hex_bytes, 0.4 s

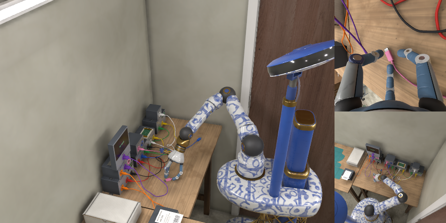R -48 1327 1419, -40 80 -43, 55 59 58, 38, tips 0 -26 146, 23 14 147, -25 14 147. Base. Camera 2189, -2 54 84, 100 4 0

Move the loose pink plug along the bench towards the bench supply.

8127C1706800800800BCF8008008007E47E17F281A7E87F9800800800
